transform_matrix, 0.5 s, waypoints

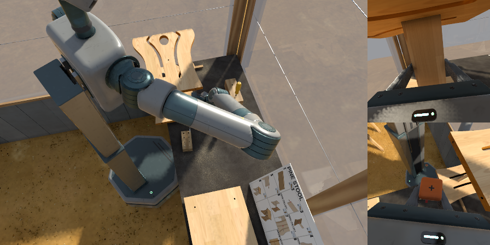R 279 -233 1022, -33 46 -82, 82 57 -1, 42. L 418 79 897, 86 -50 0, -50 -86 -1, 100. Base. Camera -110 -730 2099, 29 39 -88, 75 -66 -5
right matrix: -0.470 0.818 -0.332 0.279 0.674 0.575 0.463 -0.233 0.570 -0.006 -0.822 1.022; gripper: 0.042
left matrix: -0.007 -0.502 0.865 0.418 -0.012 -0.865 -0.502 0.079 1.000 -0.014 0.000 0.897; gripper: 0.100
base: 0.000 0.000 0.000

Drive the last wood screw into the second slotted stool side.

right matrix: -0.349 0.901 -0.258 0.349 0.740 0.434 0.513 -0.202 0.575 -0.012 -0.818 1.137; gripper: 0.032
left matrix: -0.036 -0.494 0.869 0.419 -0.032 -0.869 -0.495 0.080 0.999 -0.046 0.016 0.884; gripper: 0.090
base: 0.000 -0.001 0.000
